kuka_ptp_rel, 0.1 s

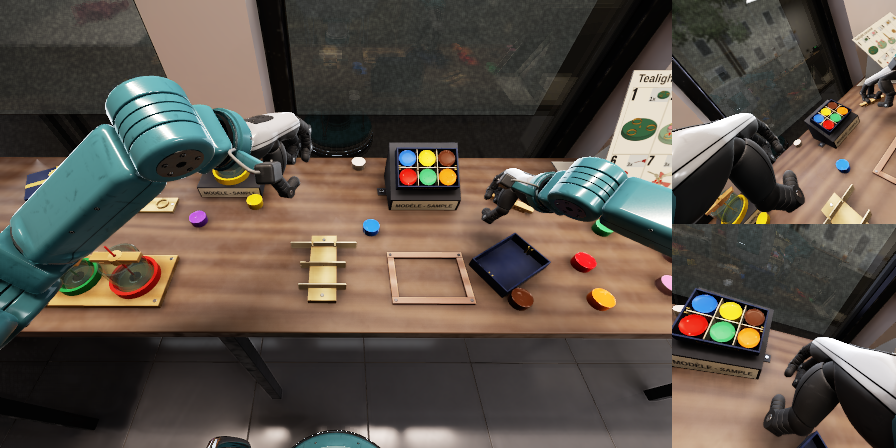R joints 60 60 -71 99 40 -49 81, 563 -310 916, 14 32 -94, 92 -39 0, 19, tips 17 23 106, 17 71 108, 6 43 74. L joints 57 30 -47 124 37 -83 53, 485 51 1078, 15 -29 -94, -93 28 -23, 19, tips 17 -23 106, 17 -71 108, 6 -44 74. Torso joints 343. Base. Head 0 51. Camera 132 0 1393, 63 0 -78, 0 -100 0

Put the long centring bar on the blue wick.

R: PTP_REL {A1 0.42, A2 -1.08, A3 0.33, A4 -5.29, A5 2.02, A6 1.43, A7 -2.21}
R: GRIP(19.0)
